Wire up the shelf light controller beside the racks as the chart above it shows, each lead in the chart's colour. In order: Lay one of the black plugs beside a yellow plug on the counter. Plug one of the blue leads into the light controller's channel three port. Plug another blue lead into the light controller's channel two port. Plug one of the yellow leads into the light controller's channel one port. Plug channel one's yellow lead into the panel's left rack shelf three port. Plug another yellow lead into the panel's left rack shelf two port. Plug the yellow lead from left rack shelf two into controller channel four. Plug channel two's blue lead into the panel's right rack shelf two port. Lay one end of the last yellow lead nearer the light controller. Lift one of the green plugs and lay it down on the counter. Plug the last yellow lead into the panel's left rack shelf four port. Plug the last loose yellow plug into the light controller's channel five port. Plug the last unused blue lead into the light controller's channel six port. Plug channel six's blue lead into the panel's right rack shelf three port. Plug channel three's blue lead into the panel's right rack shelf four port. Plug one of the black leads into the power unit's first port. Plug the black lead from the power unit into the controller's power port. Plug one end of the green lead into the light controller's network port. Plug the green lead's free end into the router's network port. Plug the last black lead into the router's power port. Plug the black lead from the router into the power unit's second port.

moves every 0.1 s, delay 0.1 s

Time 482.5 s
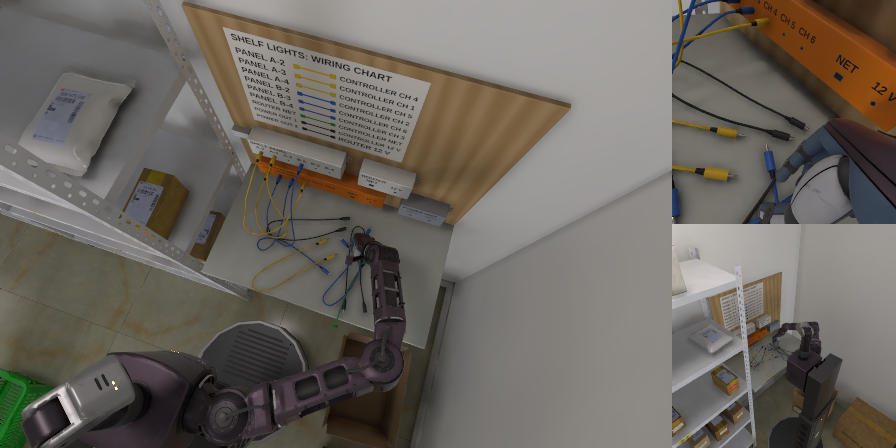C570 R512761320472594483494516598011t512522604i513556605m505536562r491534555l482533550e520696242

R508501494516478487500e503504484
R508503493516479486500
R507503493515479485500
R507505493515479484500
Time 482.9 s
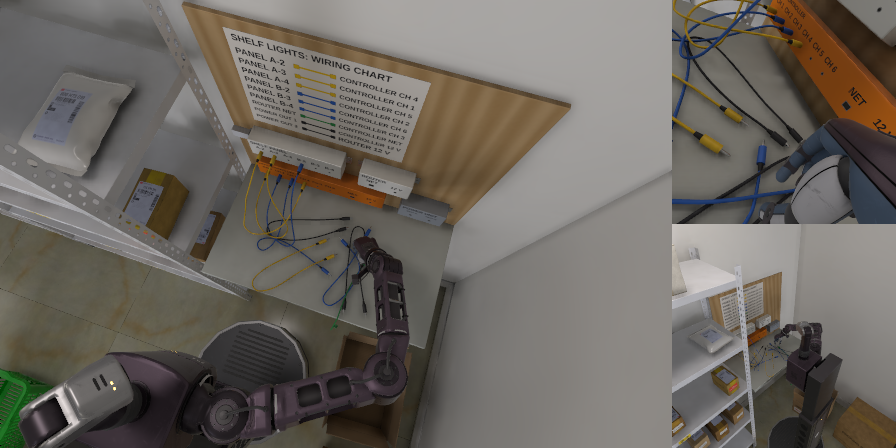C570 R517762318493600499466499594011t512522604i513556605m505536562r491534555l482533550e521697236

R506505494515480484500
R505506495515480484500
R504506495515480483500
R503507495515481482500
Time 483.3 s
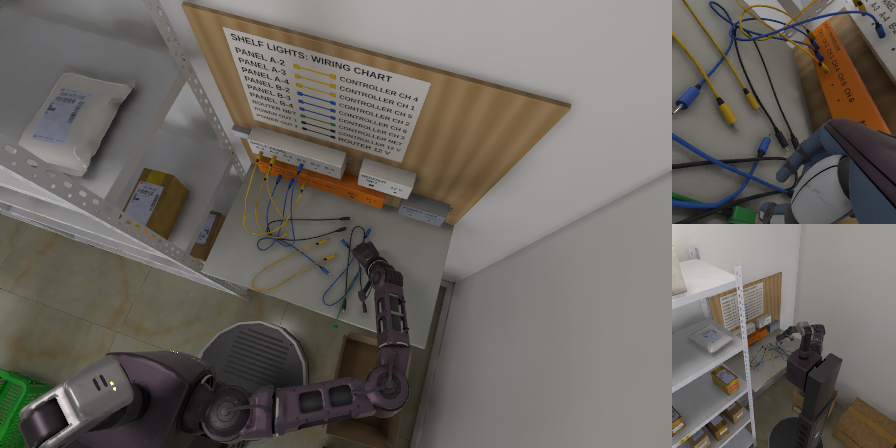C570 R520765316513597520440492579011t512522604i513556605m505536562r491534555l482533550e522700230

R502509495515482481500
R501510496515482481500
R500509497513485483500
R500507498509489487500
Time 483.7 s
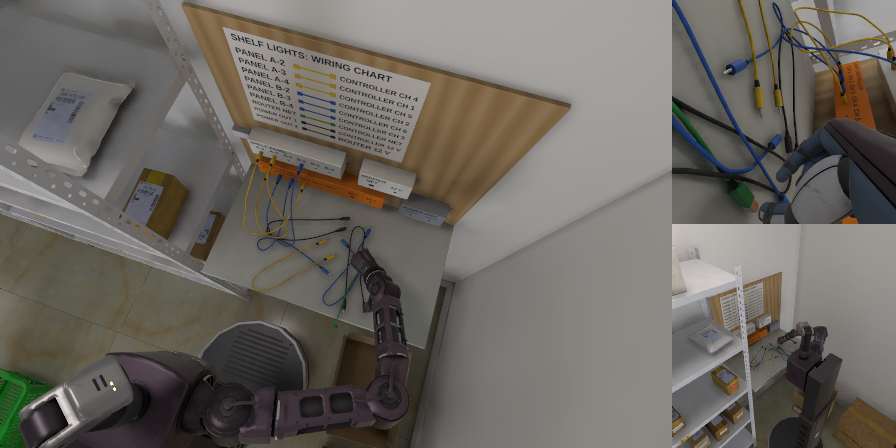C570 R522768315529585544420496560011t512522604i513556605m505536562r491534555l482533550e521703225

R499504499505494492500
R498502500502497497500
hold
hold
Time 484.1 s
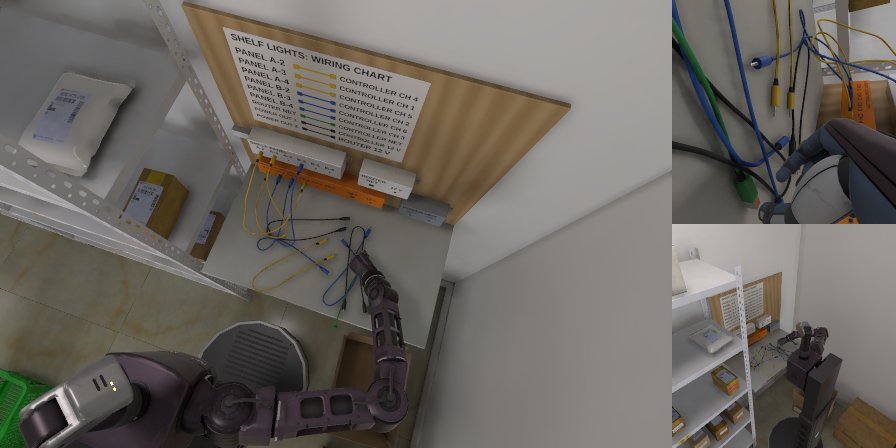C570 R522769315533579552416500554011t512522604i513556605m505536562r491534555l482533550e521705223

R499501500t500501500
R501508501t500504499i500497499
R502515503500501500500t501511498i501491498m500500498r500500498l501500498
R502516503t500504499i500497499m500500499r500499500l501500500
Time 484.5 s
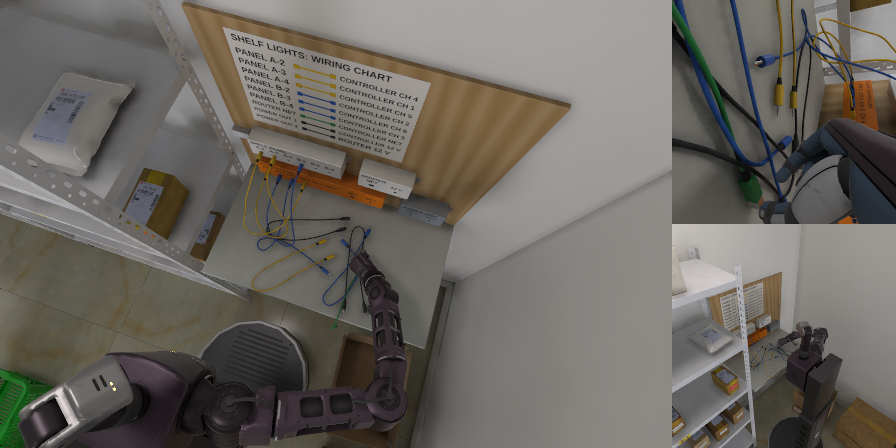C570 R523772316533579552416500554008t513524604i513554605m505536562r491534555l482533550e521706223

R500513502t501509498i501492498m500500498r500500498l500501498
R499510500t499495501i499504501m500500501r500500501l500500501
R498507500t500494502i499505502
R499505500
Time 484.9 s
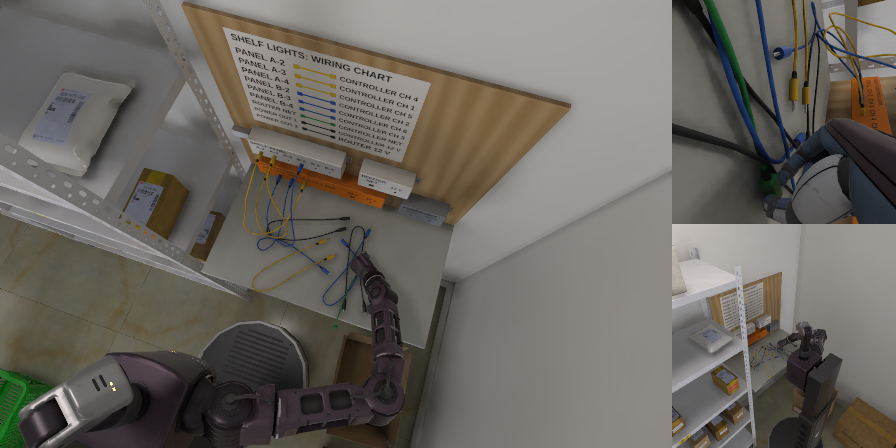C570 R523777316533579551416500554004t512528604i513552604m505536561r492534554l482533549e520709225

R499502500i499504502
Ri500504501
Rt501499500
Ri500504501
